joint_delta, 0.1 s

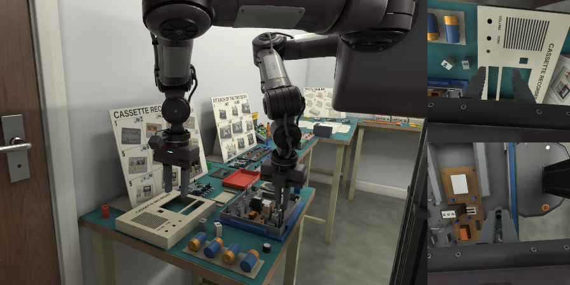R joints 85 -14 -121 104 -71 -7 118, 233 35 840, 0 -17 -99, -100 1 0, 9. L joints 89 42 -112 98 -68 -4 55, 467 201 887, 0 0 -100, 100 -1 0, 39. Torso joints 790. Base. Camera 63 758 1183, 46 -86 -24, -88 -48 3

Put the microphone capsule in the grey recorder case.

R501500501500499501499515
